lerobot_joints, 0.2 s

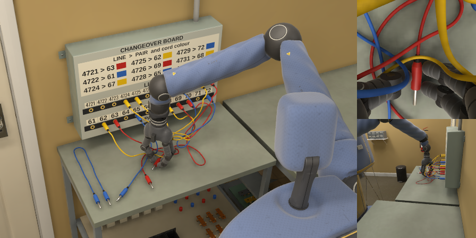R joints 113 16 -127 93 -58 20 -52, 820 -45 22, 1 1 -100, -78 -62 -2, 12, tips 0 -18 176, 15 17 178, -15 17 178. Torso joints 596. Base. Camera -484 616 1312, 69 -40 -60, -48 -88 3
{"j1.pos": 112.9, "j2.pos": 16.2, "j3.pos": -127.3, "j4.pos": 93.5, "j5.pos": -57.5, "j6.pos": 19.5, "j7.pos": -52.4, "grip.pos": 8, "thumb_x.pos": 0.0, "thumb_y.pos": -17.8, "thumb_z.pos": 176.4, "index_x.pos": 15.2, "index_y.pos": 16.6, "index_z.pos": 177.6, "middle_x.pos": -15.2, "middle_y.pos": 16.9, "middle_z.pos": 177.8, "t1.pos": 596.4, "forward.pos": 0.0, "left.pos": 0.0, "turn_left.pos": 0.0}

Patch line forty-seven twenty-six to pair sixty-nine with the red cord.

{"j1.pos": 112.6, "j2.pos": 16.2, "j3.pos": -127.3, "j4.pos": 93.6, "j5.pos": -57.2, "j6.pos": 19.1, "j7.pos": -52.3, "grip.pos": 0, "thumb_x.pos": 0.0, "thumb_y.pos": -15.8, "thumb_z.pos": 176.5, "index_x.pos": 15.2, "index_y.pos": 15.2, "index_z.pos": 177.7, "middle_x.pos": -15.2, "middle_y.pos": 13.9, "middle_z.pos": 177.8, "t1.pos": 596.0, "forward.pos": 0.0, "left.pos": -0.1, "turn_left.pos": 0.0}
